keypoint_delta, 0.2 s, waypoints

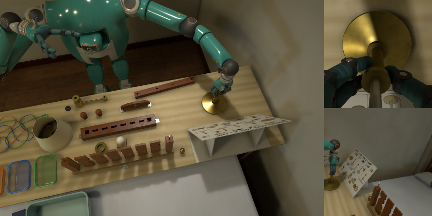R -362 671 586, 92 7 -38, -34 -32 -88, 126, tips 0 -75 146, 12 74 147, -12 74 147. L 311 1093 607, 0 100 0, 99 0 12, 12, tips 0 15 146, 12 -14 147, -12 -14 146. Base. Camera 1217, 0 90 43, 100 0 0

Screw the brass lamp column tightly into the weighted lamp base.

R500500500500499500500500500 L499500498482500482518500519t500487495i500508497m500508497 B500500500
